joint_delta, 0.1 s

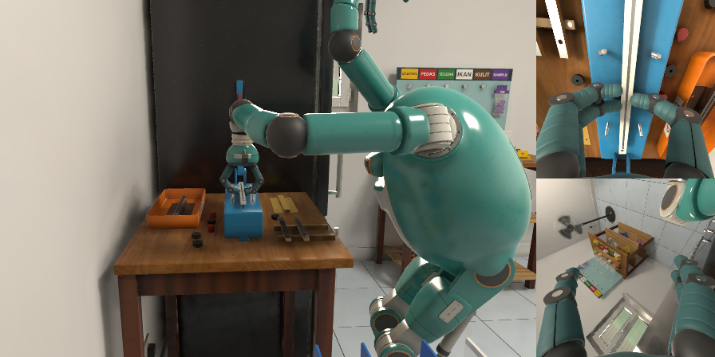R joints 160 -4 41 79 2 115 26, 119 -243 624, -49 -50 -71, 70 26 -66, 126, tips 0 -75 146, 12 74 147, -12 74 147. L joints 104 49 -64 92 -92 96 79, 538 92 82, 1 0 -100, 97 24 1, 9, tips 0 14 129, 12 -11 130, -12 -12 130. Torso joints 394. Base. Camera 307 1211 381, 13 -97 -21, -99 -14 1

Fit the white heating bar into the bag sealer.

L499500499500499499500491t500493495i500508495m500506497 B500500500
